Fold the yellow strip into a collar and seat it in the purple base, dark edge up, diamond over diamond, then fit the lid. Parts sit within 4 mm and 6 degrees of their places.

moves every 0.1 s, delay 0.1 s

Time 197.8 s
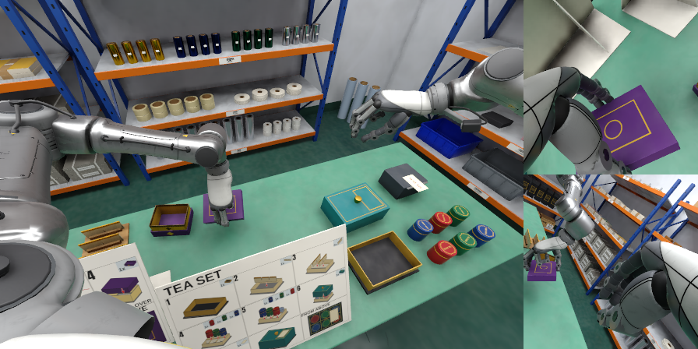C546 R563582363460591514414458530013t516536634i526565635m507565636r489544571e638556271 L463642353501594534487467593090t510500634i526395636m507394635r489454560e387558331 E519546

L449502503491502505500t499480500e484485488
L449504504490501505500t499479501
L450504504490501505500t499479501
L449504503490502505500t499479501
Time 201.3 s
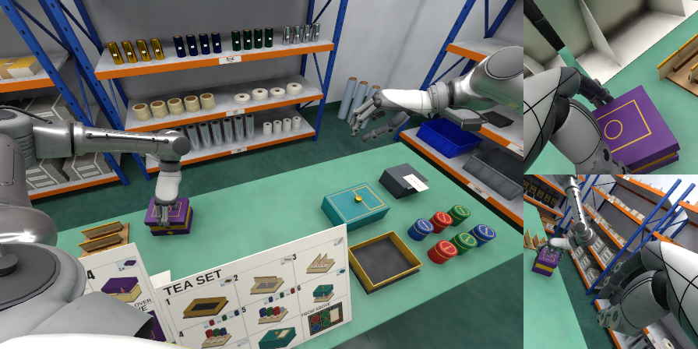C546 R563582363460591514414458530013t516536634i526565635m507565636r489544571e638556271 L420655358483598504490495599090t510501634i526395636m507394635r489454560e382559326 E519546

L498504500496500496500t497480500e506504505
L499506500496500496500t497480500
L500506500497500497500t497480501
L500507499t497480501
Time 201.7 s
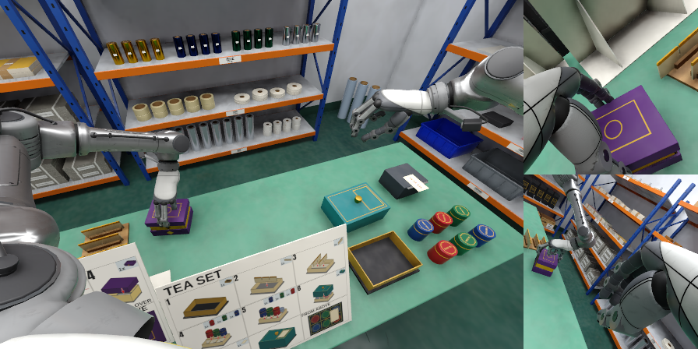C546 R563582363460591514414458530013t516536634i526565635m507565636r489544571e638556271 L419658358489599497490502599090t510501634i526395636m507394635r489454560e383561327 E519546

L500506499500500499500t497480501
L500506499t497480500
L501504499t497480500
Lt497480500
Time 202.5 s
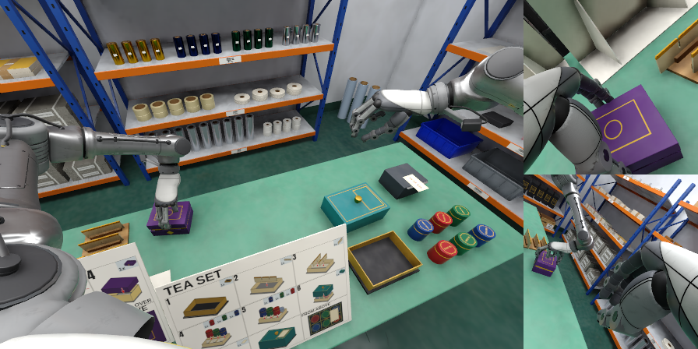C546 R563582363460591514414458530013t516536634i526565635m507565636r489544571e638556271 L419661358490599496490503599091t510501634i526395636m507394635r489454560e384563328 E519546

Lt498490501i500504501m500506501
Lt500501500i500501500m500501500
Li500499500m500499500
hold
Lt500500501i500499500m500499500
Lt500501500
Lt499504500i500497500m500496500
Lt499507499i499496500m500495500r500502505
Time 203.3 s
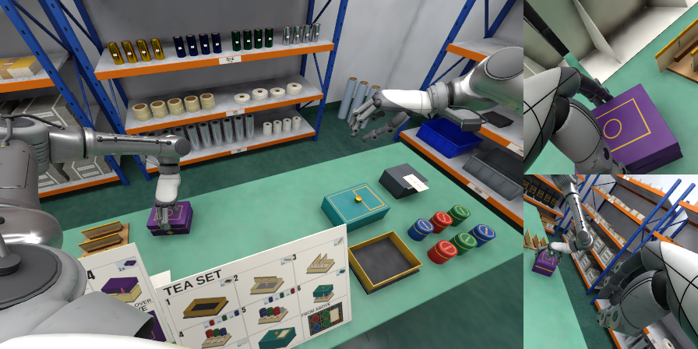C546 R563582363460591514414458530013t516536634i526565635m507565636r489544571e638556271 L419661358490599496490503599096t510504634i526392635m507392635r489454560e384563327 E519546

Lt499505499i499496499
Lr500501506
Lm499500500r500501506
Lr500501506
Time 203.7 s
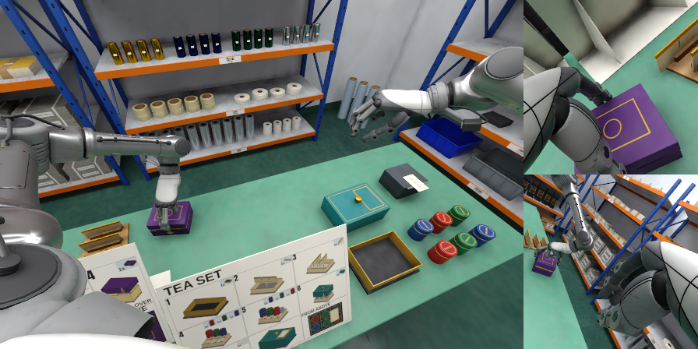C546 R563582363460591514414458530013t516536634i526565635m507565636r489544571e638556271 L419661358490599496490503599104t509510633i525391636m507387635r489456566e384563327 E519546

L501487498501500500500i501496499
L501467498503500501500i501495498
L502454494505500502500i500496499
L503452488508500502500
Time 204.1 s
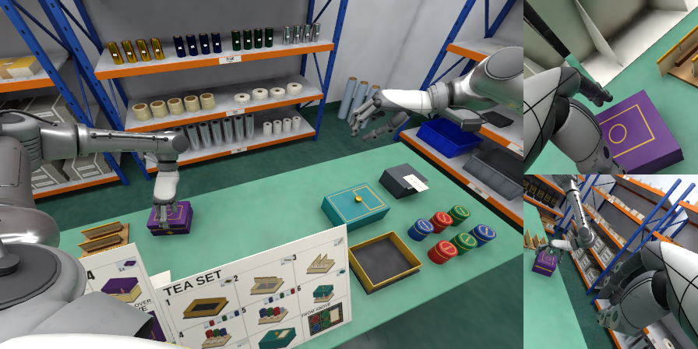C546 R563582363460591513414458530013t516536634i526565635m507565636r489544571e638556271 L419652358489599499490499600104t509510633i526389635m507387635r489457571e380555324 E519546

L505455481511500503500
L507459476514499504500
L507462472515499504500
L508462470516500504500
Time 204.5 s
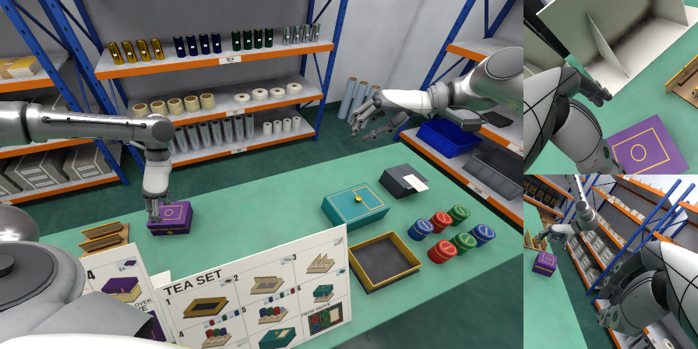C546 R563582363460591514414458530013t516536634i526565635m507565636r489544571e638556271 L421633350484597518490480597104t509510633i525387635m507387635r489457571e371541313 E519546

L507471476512500503500
L504487488505500501500
L501497497
hold
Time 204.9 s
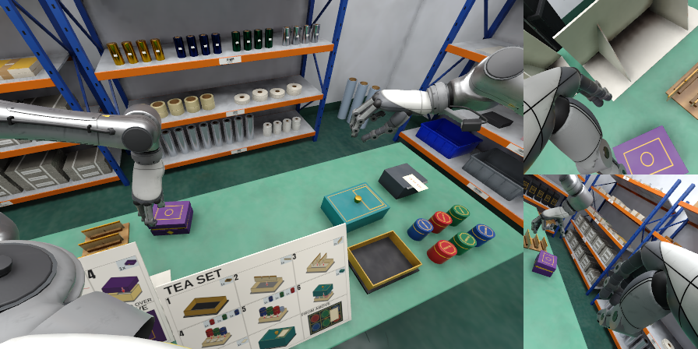C546 R563582364460591514414458530013t516536634i526565635m507565636r489544571e638556272 L423623344481592533491465593104t509510633i525387635m507387635r489457571e368535308 E519546

hold
hold
L500499497
L500499497
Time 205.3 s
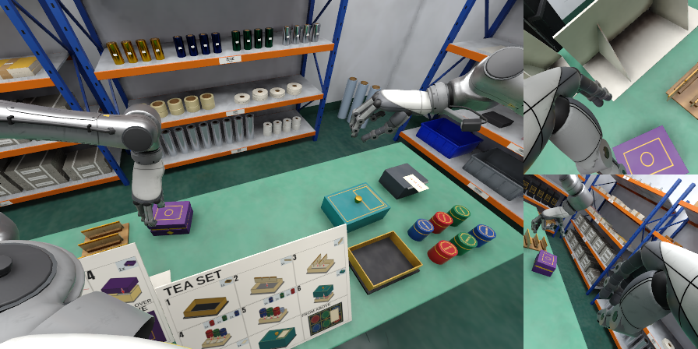C546 R563582363460591514414458530013t516536634i526565635m507565636r489544571e638556271 L423624343481593532491466594104t509510633i525387635m507387635r489457571e368535307 E519546

hold
L500499499
hold
hold
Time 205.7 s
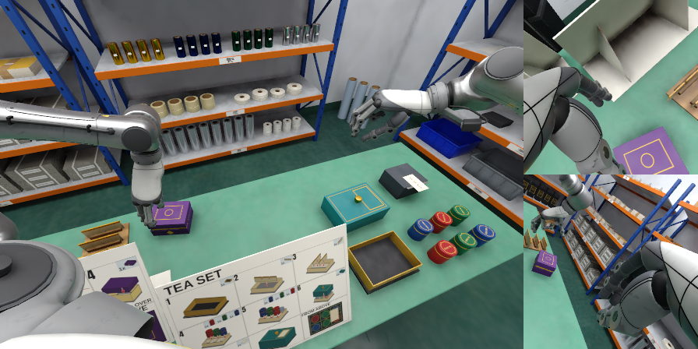C546 R563582364460591514414458530013t516536634i526565635m507565636r489544571e638556271 L423624343481593532491466594104t509510633i525387635m507387635r489457571e367535307 E519546

hold
hold
hold
hold
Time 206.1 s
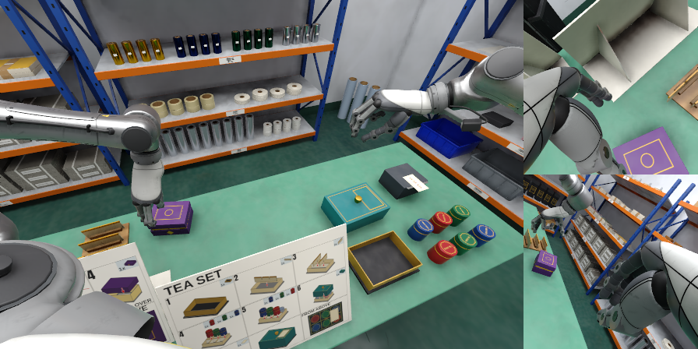C546 R563582364460591514414458530013t516536634i526565635m507565636r489544571e638556271 L423623343481593532491466594104t509510633i525387635m507387635r489457571e367535308 E519546

hold
hold
hold
hold
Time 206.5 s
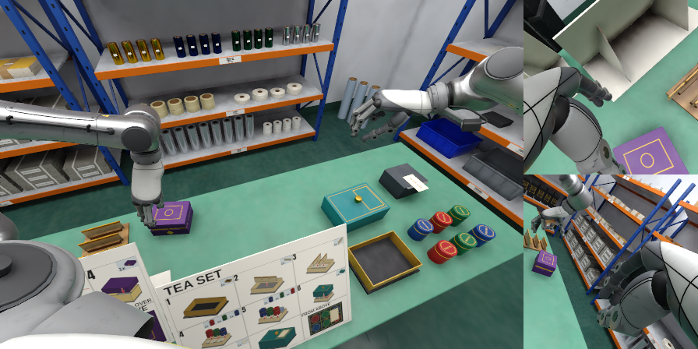C546 R563582364460591514414458530013t516536634i526565635m507565636r489544571e638556271 L423624343481593532491466594104t509510633i525387635m507387635r489457571e367535307 E519546

done
